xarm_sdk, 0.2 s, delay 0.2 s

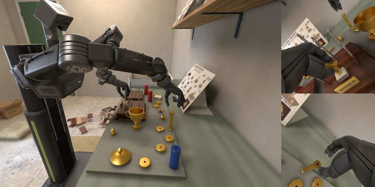R 687 -152 164, 0 0 -100, 100 0 0, 36, tips 13 15 104, 20 64 105, 5 63 105, -9 34 56, -18 33 50. L 424 19 125, 24 0 -97, -97 1 -24, 4, tips 12 -29 104, 20 -46 105, 5 -46 105, -8 -36 47, -18 -35 43. Base. Camera 567 -709 440, -6 93 -37, 100 6 0
right.set_servo_cartesian([687.1, -152.4, 163.6, 179.9, 0.2, 89.7])
right.set_gripper_position(375)
right.move_thumb(12.9, 15.4, 104.0)
right.move_index(19.5, 64.0, 104.9)
right.move_middle(5.2, 63.2, 104.9)
right.move_ring(-8.5, 33.9, 55.7)
right.move_little(-18.2, 32.8, 50.3)
left.set_servo_cartesian([424.1, 18.9, 125.3, -166.3, 0.1, -90.4])
left.set_gripper_position(37)
left.move_thumb(12.4, -29.4, 104.2)
left.move_index(19.8, -45.5, 105.3)
left.move_middle(4.8, -45.6, 105.3)
left.move_ring(-8.3, -36.1, 46.6)
left.move_little(-18.3, -34.7, 42.9)
base.move(0.0, 0.0, 0.0)

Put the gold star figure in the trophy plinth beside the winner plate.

right.set_gripper_position(378)
right.move_thumb(13.0, 15.2, 104.0)
right.move_middle(5.2, 63.9, 104.7)
right.move_ring(-8.6, 34.0, 54.9)
right.move_little(-17.9, 33.0, 50.6)
left.set_servo_cartesian([426.6, 20.4, 118.5, -167.2, 0.2, -90.9])
left.set_gripper_position(0)
left.move_thumb(12.4, -43.4, 99.2)
left.move_index(18.7, -39.4, 103.0)
left.move_middle(4.5, -40.1, 102.9)
left.move_ring(-8.4, -35.8, 46.7)
left.move_little(-18.0, -34.7, 42.9)
base.move(0.1, -0.1, 0.0)
